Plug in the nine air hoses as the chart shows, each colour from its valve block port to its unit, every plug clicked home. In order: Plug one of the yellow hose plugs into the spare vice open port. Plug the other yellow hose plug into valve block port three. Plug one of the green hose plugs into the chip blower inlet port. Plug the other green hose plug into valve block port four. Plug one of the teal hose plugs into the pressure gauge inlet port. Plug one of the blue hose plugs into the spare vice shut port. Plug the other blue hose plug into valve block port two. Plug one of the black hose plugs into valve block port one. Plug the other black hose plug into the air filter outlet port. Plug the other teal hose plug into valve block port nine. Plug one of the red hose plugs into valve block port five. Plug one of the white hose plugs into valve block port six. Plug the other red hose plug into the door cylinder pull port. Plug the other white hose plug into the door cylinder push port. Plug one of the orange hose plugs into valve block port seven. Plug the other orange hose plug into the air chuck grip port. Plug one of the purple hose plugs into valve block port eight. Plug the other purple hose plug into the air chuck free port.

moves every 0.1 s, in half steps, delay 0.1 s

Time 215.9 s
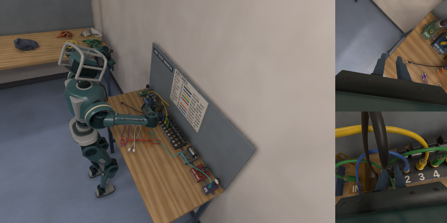C545 R531823558562570535549500413016e508749475 L413770636515596525586500449027e335743634

R503526501
R503530501
R503536501
R503536501
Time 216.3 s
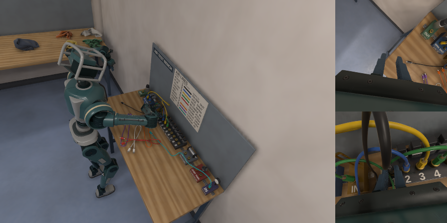C545 R531824558563569535549500413016e508750475 L412770635515596525586500449027e335743634

R502526499
R502514499e500494504
R502502499
R500498500
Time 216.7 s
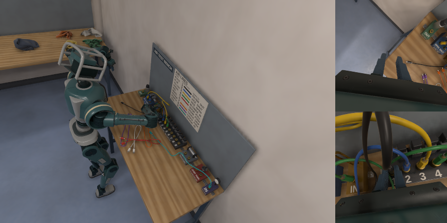C545 R531825558562570535549500413016e508750476 L413770636515596525586500449027e335743634

R500496500
R500502500
R500510500
R500506500
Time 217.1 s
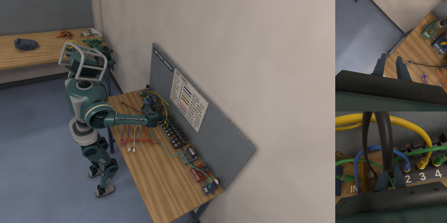C545 R531825559562571535549500413016e508750476 L413770636515596525586500449027e335743634

R499502498
hold
hold
hold
R500502500498502501511
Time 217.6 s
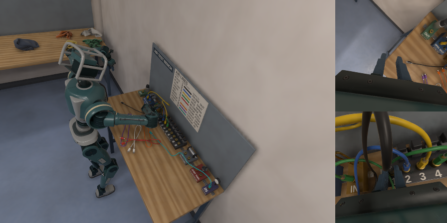C545 R531825558562570535549500413016e508750475 L413770636515596525586500449027e335743634

hold
R500500500
hold
R493490494
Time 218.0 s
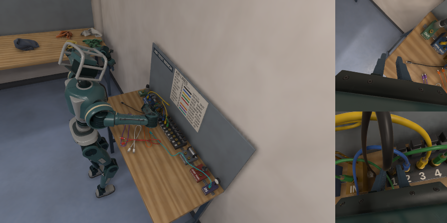C545 R531825558562571534549499413027e508750476 L413770636515596525586500449027e335742634

R479472487
R459452477
R442436467e505460472
R432428460495500509500e501446469 Le497498499
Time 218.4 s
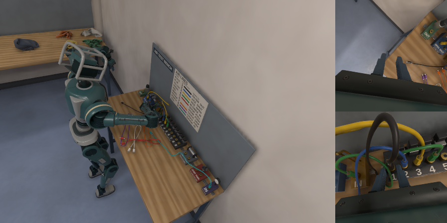C545 R526819556562571534549500413027e508747473 L413770636515596525586500449027e335742634

R426432456489500520500e498442470
R421436454483500530500e495444469
R418438453480500533500e493446475
R424446457481500530500e493454479
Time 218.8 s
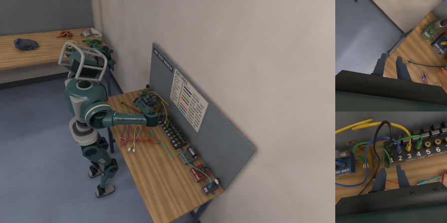C545 R510805547552580529549500413027e508735466 L413770636515596525586500449027e335743634

R439462466484500527500e494470487
R459478477488500518500e496482491
R483490490495500509500
hold
